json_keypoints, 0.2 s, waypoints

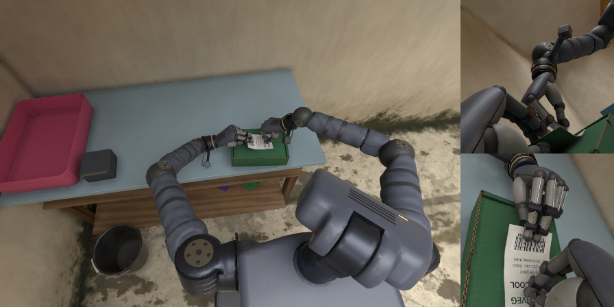R 586 -20 85, 0 0 -100, 50 87 0, 0, tips 14 44 123, 22 47 124, 6 48 124, -10 42 57, -22 41 52. L 585 62 96, 9 -91 -41, -3 41 -91, 0, tips 15 -39 123, 24 -49 124, 7 -50 125, -10 -43 56, -22 -41 51. Base. Camera -15 152 972, 52 -1 -85, -5 -100 -2
{"right": {"points": [586.1, -19.9, 205.2, 581.3, -28.8, 85.2, 591.2, -11.4, 85.2], "thumb": [14.2, 43.7, 122.6], "index": [21.9, 47.5, 124.0], "middle": [6.5, 47.9, 123.7], "ring": [-10.1, 42.4, 57.2], "little": [-21.6, 41.3, 52.2]}, "left": {"points": [574.2, 171.3, 145.3, 584.6, 66.4, 87.1, 585.3, 58.3, 105.3], "thumb": [14.8, -38.7, 123.3], "index": [23.6, -49.3, 124.2], "middle": [7.3, -49.9, 125.1], "ring": [-9.8, -43.1, 55.6], "little": [-21.8, -41.4, 50.7]}, "base": [0.0, 0.0, 0.000]}

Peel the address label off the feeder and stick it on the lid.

{"right": {"points": [586.4, -20.7, 192.4, 580.4, -30.7, 72.5, 590.4, -13.1, 72.2], "thumb": [19.0, 72.6, 107.0], "index": [19.0, 34.6, 117.9], "middle": [4.3, 34.9, 116.4], "ring": [-10.2, 42.5, 56.9], "little": [-21.4, 41.8, 51.2]}, "left": {"points": [575.4, 170.2, 147.8, 585.6, 65.3, 89.5, 586.3, 57.2, 107.8], "thumb": [14.8, -37.2, 123.3], "index": [23.6, -50.8, 124.2], "middle": [7.3, -51.4, 125.1], "ring": [-9.9, -42.9, 55.7], "little": [-21.4, -41.4, 50.8]}, "base": [0.1, 0.0, 0.000]}
